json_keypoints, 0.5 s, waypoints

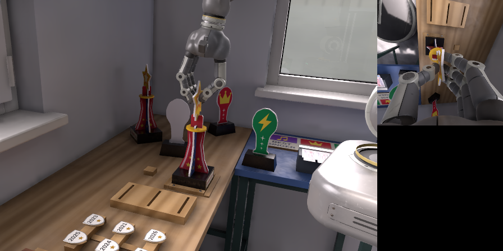R 531 -29 271, 12 5 -99, 92 36 13, 0, tips 0 -12 175, 30 12 178, 0 11 177, -30 10 178. Camera 33 693 473, 56 -77 -32, -80 -60 5
{"arm": {"points": [516.7, -34.4, 389.7, 522.2, -32.6, 269.4, 540.7, -25.4, 272.0], "thumb": [0.0, -11.8, 175.5], "index": [30.3, 12.1, 177.7], "middle": [0.0, 11.2, 177.5], "ring": [-30.3, 9.7, 178.3]}}

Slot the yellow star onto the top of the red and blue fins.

{"arm": {"points": [516.9, -34.2, 378.0, 522.4, -32.3, 257.7, 541.0, -25.1, 260.4], "thumb": [0.0, 4.5, 167.4], "index": [30.3, 3.8, 174.2], "middle": [0.0, 3.2, 173.9], "ring": [-30.3, 0.1, 174.1]}}
